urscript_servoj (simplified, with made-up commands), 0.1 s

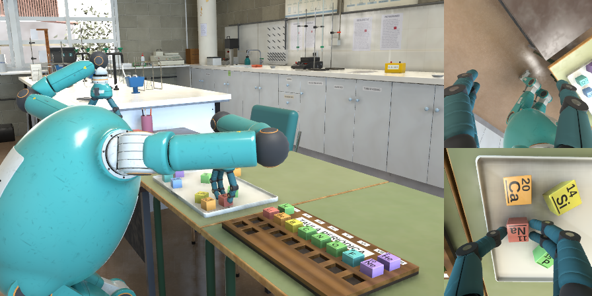R joints 109 69 -65 129 94 -92 -5, 410 -142 794, 1 0 -100, -2 100 0, 35, tips 0 -26 145, 12 27 146, -12 26 146. L joints 128 146 -61 127 -56 115 -28, 221 462 979, -1 1 -100, 69 -72 -1, 126, tips 0 75 145, 12 -74 147, -12 -74 147. Torso joints 299. Base. Camera -267 -1229 1251, 51 83 -23, 85 -53 -2
right: servoj([1.9094, 1.2051, -1.1308, 2.2585, 1.6466, -1.6098, -0.0878])
right: rq_move(184)
right: set_thumb([0.000, -0.026, 0.145])
right: set_index([0.012, 0.027, 0.146])
right: set_middle([-0.012, 0.026, 0.146])
left: servoj([2.2276, 2.5532, -1.0683, 2.2145, -0.9808, 2.0151, -0.4957])
left: rq_move(0)
left: set_thumb([0.000, 0.075, 0.145])
left: set_index([0.012, -0.074, 0.147])
left: set_middle([-0.012, -0.074, 0.147])
set_torso([0.299])
set_base([0.000, 0.000, 0.0000])

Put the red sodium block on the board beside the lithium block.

right: servoj([1.9088, 1.2050, -1.1310, 2.2584, 1.6456, -1.6092, -0.0880])
right: rq_move(191)
right: set_thumb([0.000, -0.023, 0.145])
right: set_index([0.012, 0.025, 0.146])
right: set_middle([-0.012, 0.023, 0.146])
